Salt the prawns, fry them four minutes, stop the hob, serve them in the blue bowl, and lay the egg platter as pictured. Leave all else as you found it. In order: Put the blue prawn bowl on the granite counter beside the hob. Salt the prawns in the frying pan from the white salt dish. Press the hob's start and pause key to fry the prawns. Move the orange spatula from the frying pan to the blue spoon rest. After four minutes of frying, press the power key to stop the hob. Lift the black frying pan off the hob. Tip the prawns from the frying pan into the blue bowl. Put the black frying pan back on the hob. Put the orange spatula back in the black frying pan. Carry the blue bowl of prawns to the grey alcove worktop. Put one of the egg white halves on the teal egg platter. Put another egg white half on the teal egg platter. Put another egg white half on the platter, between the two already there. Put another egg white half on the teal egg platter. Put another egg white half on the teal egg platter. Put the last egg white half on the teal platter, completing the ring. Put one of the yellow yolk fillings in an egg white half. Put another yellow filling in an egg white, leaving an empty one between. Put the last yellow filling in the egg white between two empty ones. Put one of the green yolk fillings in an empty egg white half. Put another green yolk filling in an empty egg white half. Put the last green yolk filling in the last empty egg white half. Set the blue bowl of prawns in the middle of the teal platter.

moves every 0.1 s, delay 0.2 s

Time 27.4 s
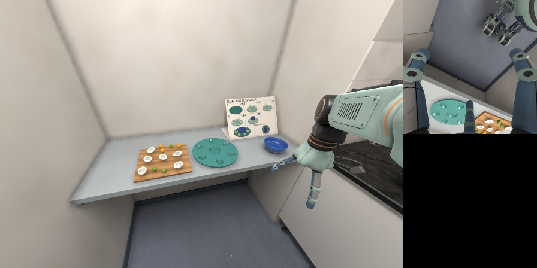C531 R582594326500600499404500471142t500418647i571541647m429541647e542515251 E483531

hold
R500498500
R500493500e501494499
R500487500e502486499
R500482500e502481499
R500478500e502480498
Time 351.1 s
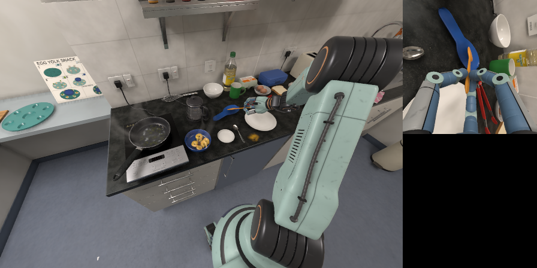C551 R566632407452565560548462579004t500487645i506503643m492508644e567531314 E480552

R474468475501494501500m503497498
R467476465500493500500t500504499i499500500
R465483463500493500500t500505498i497498498m505497497
R464485461500492500500i496498498m506496497
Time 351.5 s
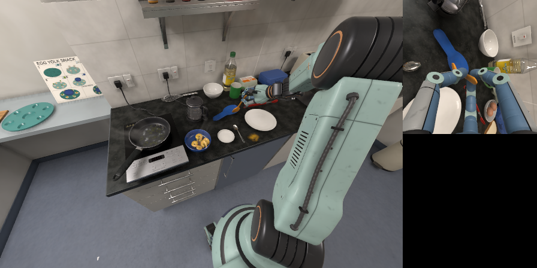C552 R558616404450564558544461581006t500487646i508504644m492508645e561523304 E480552

R463485461499492500500t500506497i495497497m507495496
R463485461499492500500t500507496m508494495
R462485461500492501500t500508496i494497497m509494494
R462486464500492501500i495497497
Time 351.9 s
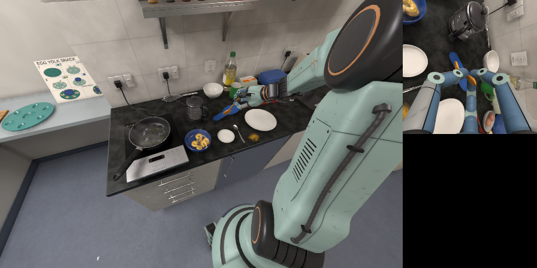C551 R542608387444564553536461585004t500488646i506504644m493508644e553514290 E480552

R459487467499491500500i494497497m509494494
R455489470499491500500
R453491473500491500500
R451492477500490500500
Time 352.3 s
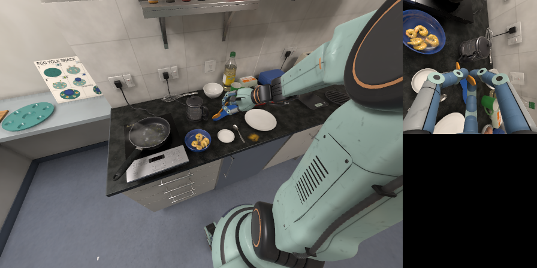C551 R525602371439564546526461589003t500488645i506504643m493508644e547509275 E480552

R449493481499490501500i494496497m505493497
R447495485499490501500
R446497488500490501500t499508496
R446497489500490501500m506494496
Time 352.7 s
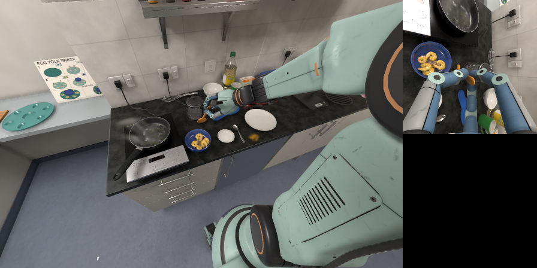C551 R506598362434565538515461591002t500489645i506504643m494507643e544507267 E480552

R448497488500491501500
R454497490500492501500
R463497492500493501500
R481499496
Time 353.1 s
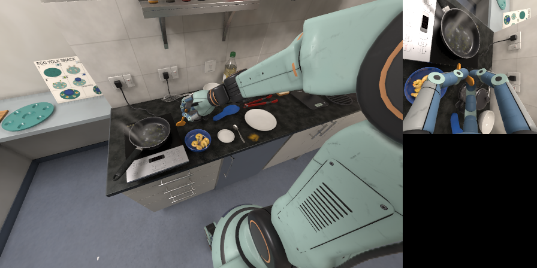C552 R480597355429564527501462592002t500488645i505503643m493506644e542508268 E480552

R494500499t499507497i496498498m505495497
Rt499506497i497498498m504496498
R500500500i498499498m503496498
hold
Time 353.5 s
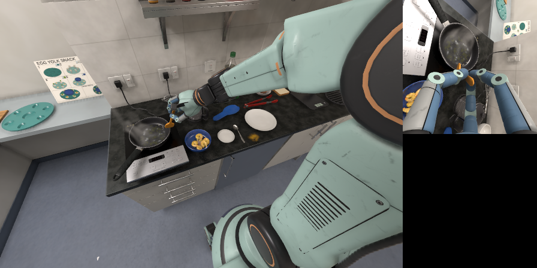C551 R470596353427564523495462592002t500488645i505503644m493506644e541508270 E480552

Ri498498499
Ri497498499
hold
hold
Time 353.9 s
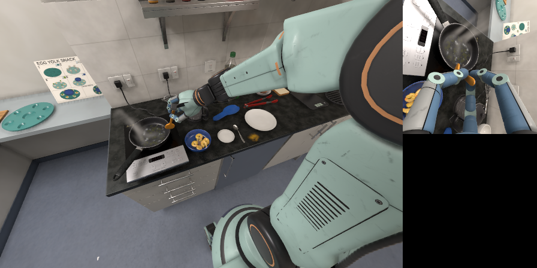C551 R470596353427564523496462592002t500488645i506504643m493506644e541508270 E480552

hold
hold
hold
hold
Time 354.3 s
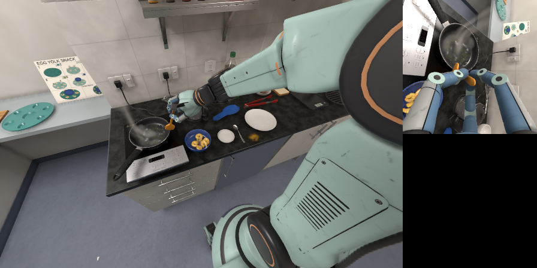C551 R470596353427564523496462592002t500489645i506504644m493505644e541508270 E480552

hold
hold
hold
hold
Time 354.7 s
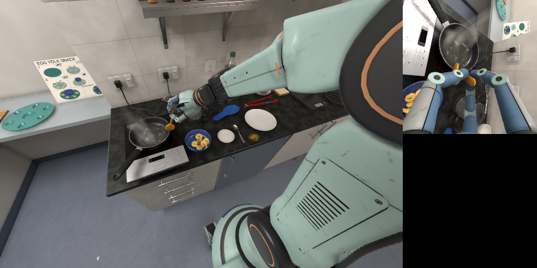C551 R470596353427564523496462592002t500489645i506504644m493505644e541508270 E480552

hold
hold
hold
hold
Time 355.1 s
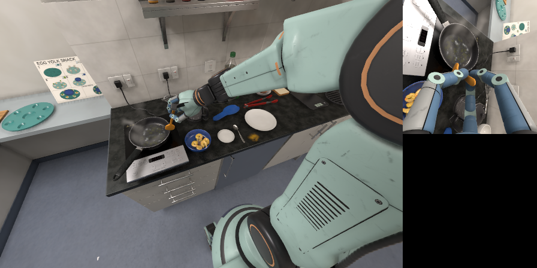C551 R470596353427564523496462592002t500489645i506504644m493505644e541508270 E480552

hold
hold
hold
hold
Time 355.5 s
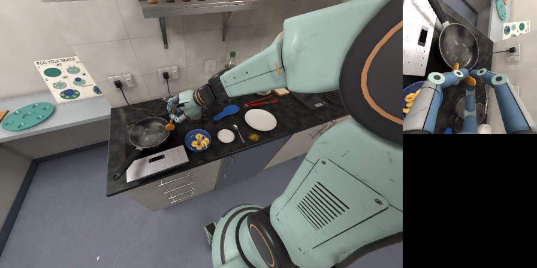C551 R470596353427564523496462592002t500489645i506504644m493505644e541508270 E480552

Rt499506497m504498498
hold
hold
Rm504496498
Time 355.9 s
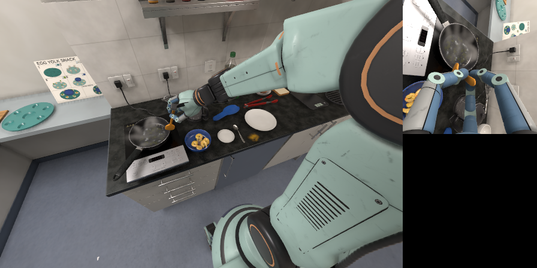C551 R470596353427564523496462592002t500489645i506504644m493506644e541508270 E480552

hold
R499498500500499499500
R497492501501495499500
R495489501503491499500
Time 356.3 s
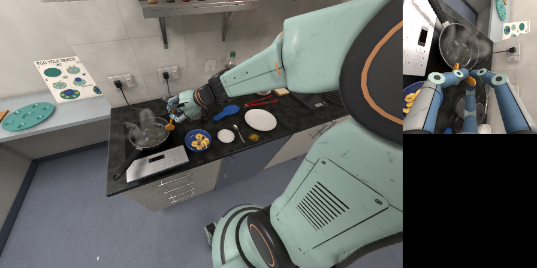C551 R470596353427564523496462592002t500489645i506504644m493506644e541508270 E480552

R495494502504487499500
R494498502504484498500
R493501502504483498500
R493501502505482499500
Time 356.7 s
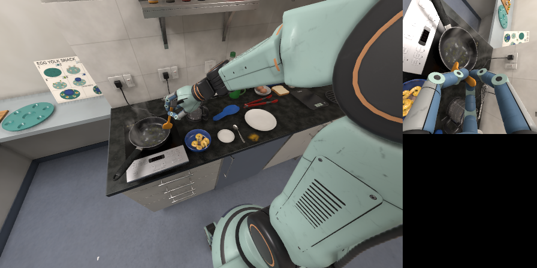C551 R468593353425565516483458589002t500489645i506504644m493505644e540508273 E480552

R493501502505482499500
R493502502504483498500
R493502502504483498500
R493502502505483498500
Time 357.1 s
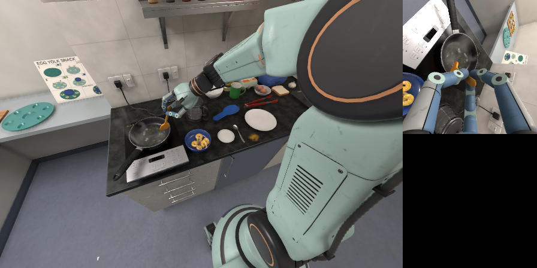C551 R465593353425566500459453578002t500489645i506504644m493505644e537511281 E480552

R493502502505482498500
R493501502504482499500
R494502502504483499500
R494504501505484498500
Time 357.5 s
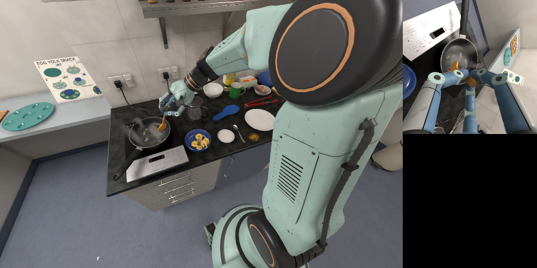C551 R462594354429569485439450561002t500489645i506504644m493505644e534514289 E480552

R493507501504486499500
R493512501502490499500
R496519501
R498520500
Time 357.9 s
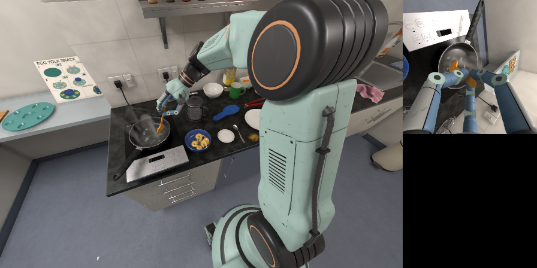C551 R459596354436572473425448541002t500489645i506504644m492505644e530518297 E480552

R500511500
hold
R500500500501500500500m505498498
hold
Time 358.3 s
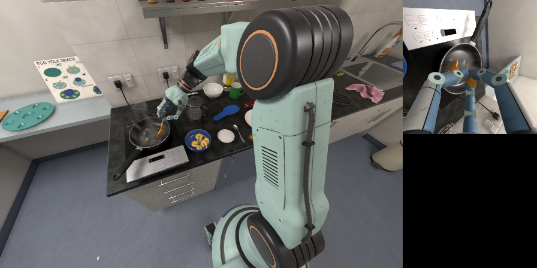C552 R458603354437572471423449538002t500489645i506504644m492505644e528521300 E480552

R500500500
hold
hold
hold
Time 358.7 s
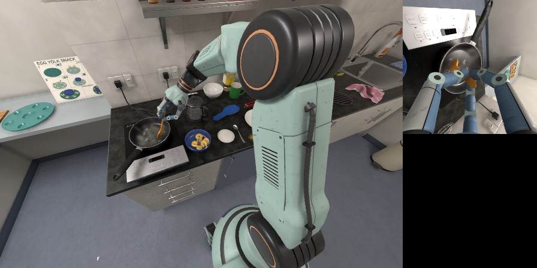C551 R458603354437572471423448537002t500489645i506504644m493506645e528521300 E480552

hold
R504506497506500503500
R508512493512500506500
R512514491512501507500t499506497i496497497m506496497
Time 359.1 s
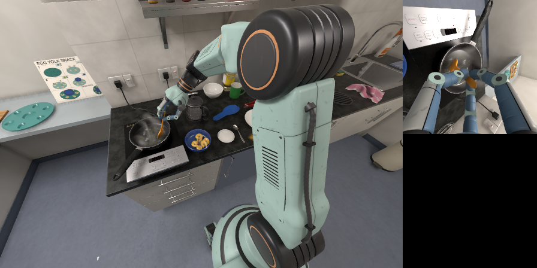C551 R458603354437572471423448537002t500489645i506504644m493506645e528521300 E480552

R514513492510501508500t499507497i494496497m507495496
R514513493508500510500t499506498i496497498m505497497
R515514494506500511500t499505498
R515515495505500512500t499505497i496497497m505496497
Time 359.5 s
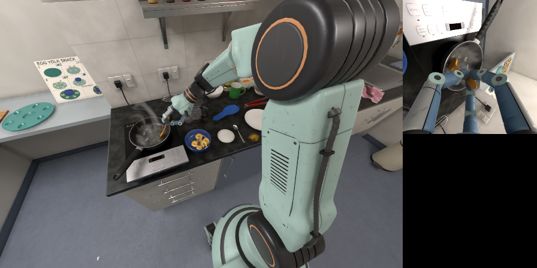C551 R463609351430569484430435528001t500490645i506504644m493506645e532517294 E480552

R515514494505499513500t499505497
R514513494505499512500t499505497m506496497
R513514495505500512500t499506497i495497497
R512514495505500512500t499506498i496497498
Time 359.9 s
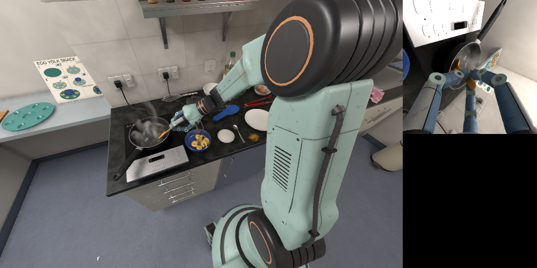C551 R469614349418556489443421522001t500490645i506504644m493506645e535517296 E480552

R511513496504500510500t499504498i497498498m504497497
R506508497502500506500t500501499i499499499m501499499
R502502499t500499500i501500500m499500500
Rt500497500i503502500m497502500
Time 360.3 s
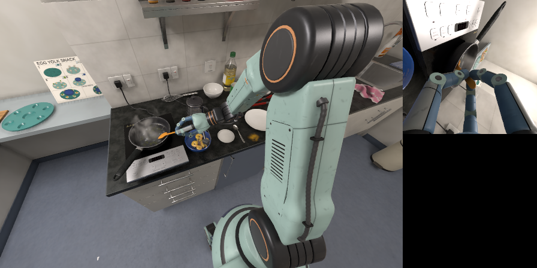C551 R474619347409542493458411516001t500490645i506504644m493506645e537521303 E480552

Rt500495500i504503500m496503500
Rt500488500i511507501m489506501
Rt500490501i511506502m490504502
Ri509505502
